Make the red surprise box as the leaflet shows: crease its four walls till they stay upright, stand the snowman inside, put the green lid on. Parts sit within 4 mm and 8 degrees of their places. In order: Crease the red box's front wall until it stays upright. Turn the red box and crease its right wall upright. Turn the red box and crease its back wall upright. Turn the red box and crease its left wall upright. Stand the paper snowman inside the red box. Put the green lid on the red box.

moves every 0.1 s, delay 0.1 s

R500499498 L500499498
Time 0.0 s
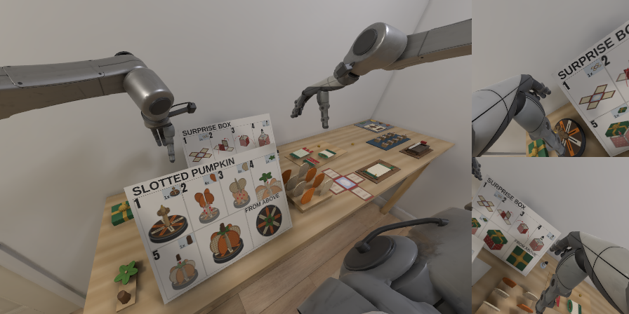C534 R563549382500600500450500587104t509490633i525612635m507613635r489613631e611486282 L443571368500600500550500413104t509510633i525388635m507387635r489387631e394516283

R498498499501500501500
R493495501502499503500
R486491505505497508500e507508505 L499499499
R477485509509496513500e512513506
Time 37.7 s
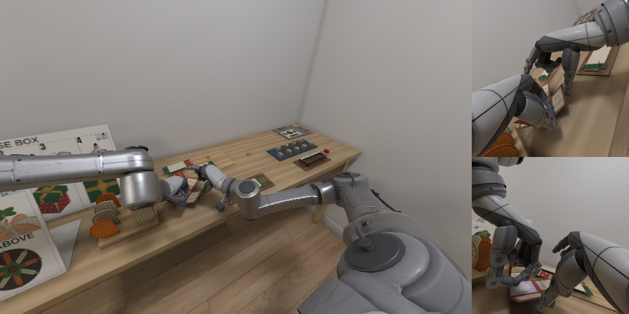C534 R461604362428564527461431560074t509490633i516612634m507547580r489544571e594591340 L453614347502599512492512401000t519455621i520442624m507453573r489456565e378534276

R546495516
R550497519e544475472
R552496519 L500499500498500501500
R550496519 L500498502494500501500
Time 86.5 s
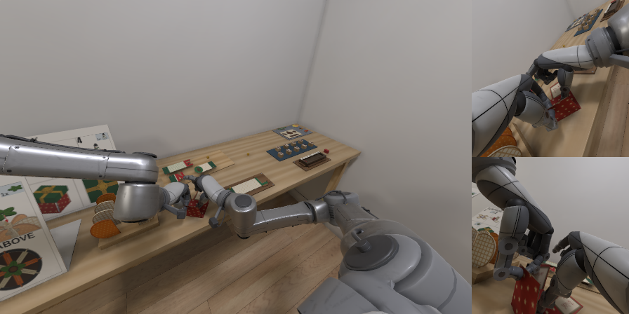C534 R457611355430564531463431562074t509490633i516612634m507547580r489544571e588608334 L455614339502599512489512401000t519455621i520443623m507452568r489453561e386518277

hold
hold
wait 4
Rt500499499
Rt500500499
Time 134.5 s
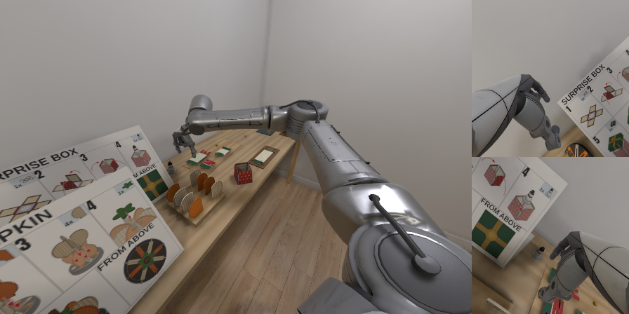C534 R441593398501600499414501551042t512510634i516589636m507547580r489544571e549542361 L354546296486598516567521429039t513487628i516410631m506453580r489456571e365503182

R453526519t502510500i500495500 L458499455494488495500t498509502i500489502
R468530514t500503500 L459499456495488495500t498509500i500488500
R482525508t500501500i501494499 L460501457496488496500t499508500i500491500
R494513503t500497500i500498500 L465511461496490496500t499506500
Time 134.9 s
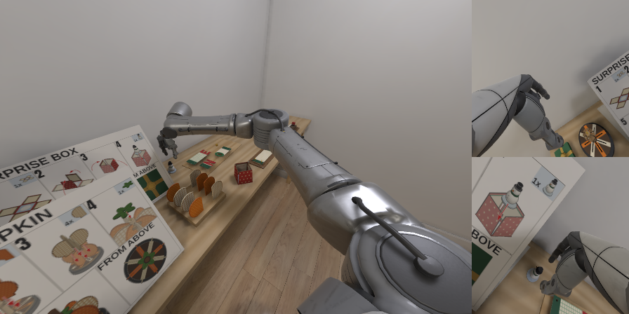C534 R421603406501600499414501552027t514521634i516580636m507547580r489544571e525549359 L336546277492599507580511441060t510500634i516397636m506453580r489456571e365513171

Rt500501500i500498500 L471525467496491497500
Rt500501500 L480543478497494498500
Rt501508499i501493499m500500499r500500499 L489555487498496499500
R501500500t500501500i499500500m499500500r500500501 L493560491
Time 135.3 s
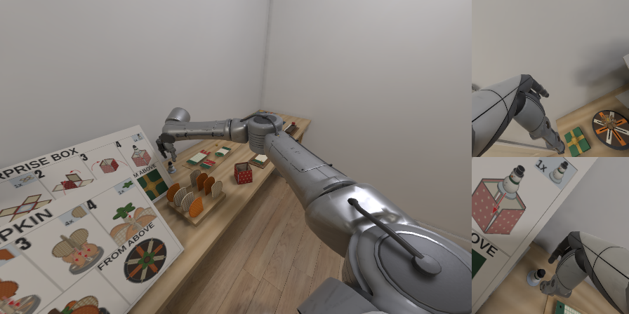C534 R419606407500600500415500552026t514520634i517577635m507547580r489544571e523551359 L323557263497600502587503451068t509507634i516392635m506453580r489456571e365521165

Rt500501500i499500500 L494561492500498500500
Rt500500501i499504500m500500501r500500501 L494562492500498499500
Rt500501500i500502500 L494562492500498499500
L495561492500498499500
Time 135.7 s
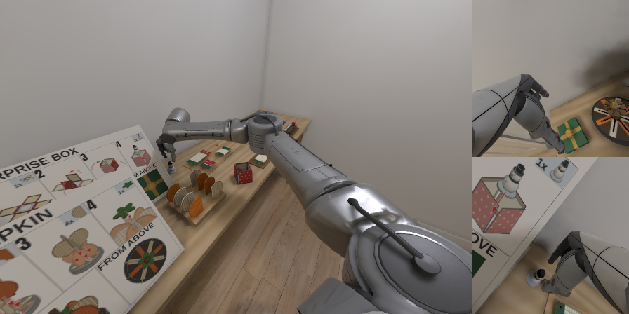C534 R419606407500600500415500552023t514523634i516576635m506547580r489543572e523552359 L320584260499600501589502454068t509506634i516392635m506453580r489456571e365524163

L495557493500498499500
L496544494
L498529496500499500500
L500514498
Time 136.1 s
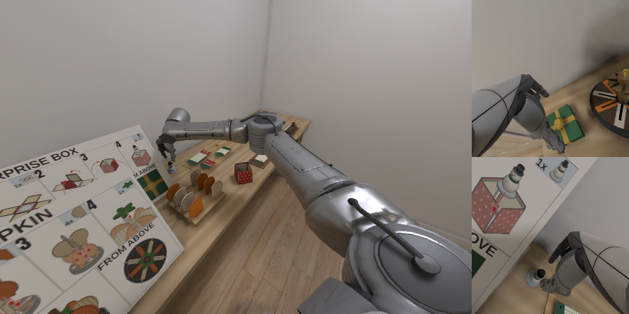C534 R419606407500600500415500552022t514524634i516578635m507547580r489543572e523552359 L317608257500600500590500456068t509506634i516392635m506453580r489456571e362524167

L501504499
L501500499
hold
hold
